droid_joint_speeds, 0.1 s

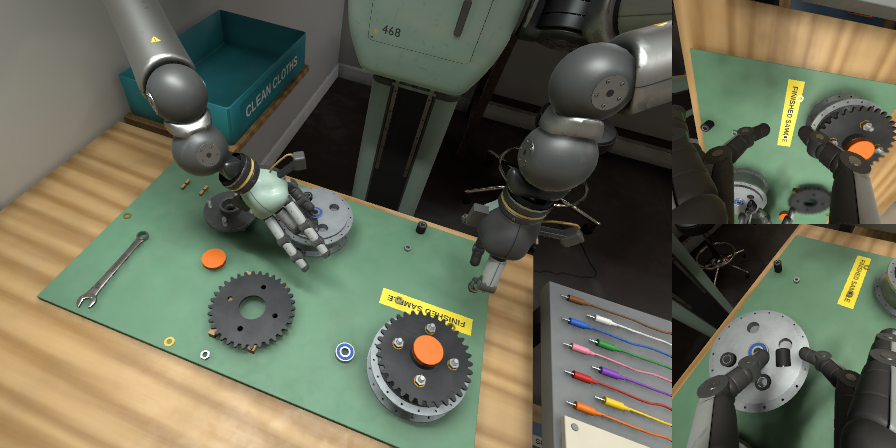R joints 90 48 -104 105 -54 36 123, 429 -88 97, -36 61 -71, 86 51 0, 34, tips 0 -26 145, 23 101 131, 0 25 147, -23 103 129. L joints 124 40 -125 119 -67 16 -10, 464 209 145, -1 0 -100, 100 9 -1, 32, tips 0 26 145, 23 -103 129, 0 -24 146, -23 -100 132. Torso joints 694. Base. Camera 869 65 626, -64 -15 -76, -34 94 10

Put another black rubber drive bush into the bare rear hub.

[-0.08, -0.05, -0.03, -0.08, 0.04, -0.04, -0.07, 0.73, 0.000, 0.000, 0.000, 0.000, 0.000, 0.000, 0.000, 0.000, 0.000, 0.000, 0.000, 0.000, 0.00, 0.00, 0.00, 0.00, 0.00, 0.00, 0.00, 0.75, 0.000, 0.000, 0.000, 0.000, 0.000, 0.000, 0.000, 0.000, 0.000, 0.000, 0.000, 0.000, 0.000, 0.000, 0.000, 0.00]
